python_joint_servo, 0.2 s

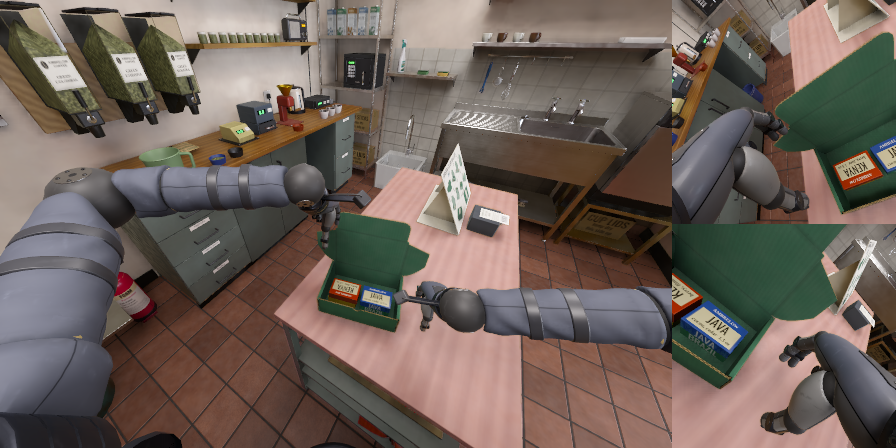R joints 91 40 -121 120 34 -66 101, 490 -136 133, 0 0 -100, 100 0 0, 70, tips 15 4 125, 23 89 126, 6 89 126, -10 40 66, -22 39 59. L joints 98 42 -96 112 60 -75 74, 561 135 303, 0 0 -100, -100 0 0, 79, tips 15 0 125, 24 -94 126, 6 -94 125, -10 -41 66, -22 -39 59. Torso joints 753. Base. Camera 133 19 695, 75 17 -64, 23 -97 0
right.servo_j([1.589, 0.694, -2.104, 2.093, 0.588, -1.147, 1.771])
right.gripper.move(0.070)
right.move_thumb(0.015, 0.004, 0.125)
right.move_index(0.023, 0.089, 0.126)
right.move_middle(0.006, 0.089, 0.126)
right.move_ring(-0.010, 0.040, 0.066)
right.move_little(-0.022, 0.039, 0.059)
left.servo_j([1.718, 0.738, -1.674, 1.947, 1.048, -1.312, 1.297])
left.gripper.move(0.079)
left.move_thumb(0.015, 0.000, 0.125)
left.move_index(0.024, -0.094, 0.126)
left.move_middle(0.006, -0.094, 0.125)
left.move_ring(-0.010, -0.041, 0.066)
left.move_little(-0.022, -0.039, 0.059)
torso.move(0.753)
base.move(0.000, 0.000, 0.000)

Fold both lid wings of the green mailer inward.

right.servo_j([1.622, 0.754, -2.066, 2.093, 0.639, -1.081, 1.742])
right.gripper.move(0.057)
right.move_thumb(0.015, 0.012, 0.125)
right.move_index(0.023, 0.081, 0.126)
right.move_middle(0.006, 0.079, 0.126)
right.move_ring(-0.010, 0.041, 0.065)
left.servo_j([1.658, 0.823, -1.648, 1.914, 1.057, -1.169, 1.252])
left.gripper.move(0.067)
left.move_thumb(0.015, -0.008, 0.125)
left.move_index(0.024, -0.085, 0.126)
left.move_middle(0.006, -0.084, 0.125)
left.move_little(-0.021, -0.039, 0.059)
